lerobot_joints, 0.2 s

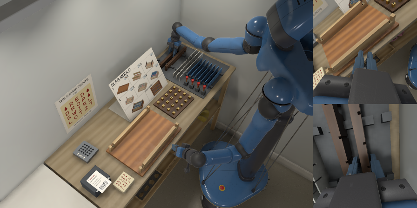R joints 51 49 38 12 -90 -107, 490 -654 43, 12 18 -98, 83 -56 0, 30. L joints 26 2 117 53 -102 -96, 489 222 152, 44 -65 -62, -88 -17 -45, 10. Torso joints 715. Base. Camera 598 1040 1580, 0 -62 -79, -100 -2 2
{"right_j1.pos": 51.3, "right_j2.pos": 48.9, "right_j3.pos": 37.5, "right_j4.pos": 11.8, "right_j5.pos": -90.1, "right_j6.pos": -107.3, "right_grip.pos": 31, "left_j1.pos": 25.9, "left_j2.pos": 2.0, "left_j3.pos": 117.3, "left_j4.pos": 52.5, "left_j5.pos": -101.6, "left_j6.pos": -96.4, "left_grip.pos": 11, "t1.pos": 715.0, "forward.pos": 0.0, "left.pos": 0.0, "turn_left.pos": 0.0}

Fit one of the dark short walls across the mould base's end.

{"right_j1.pos": 51.3, "right_j2.pos": 49.0, "right_j3.pos": 37.3, "right_j4.pos": 11.8, "right_j5.pos": -90.0, "right_j6.pos": -107.3, "right_grip.pos": 0, "left_j1.pos": 25.9, "left_j2.pos": 2.0, "left_j3.pos": 117.3, "left_j4.pos": 52.5, "left_j5.pos": -101.6, "left_j6.pos": -96.4, "left_grip.pos": 11, "t1.pos": 715.0, "forward.pos": 0.1, "left.pos": 0.1, "turn_left.pos": 0.0}
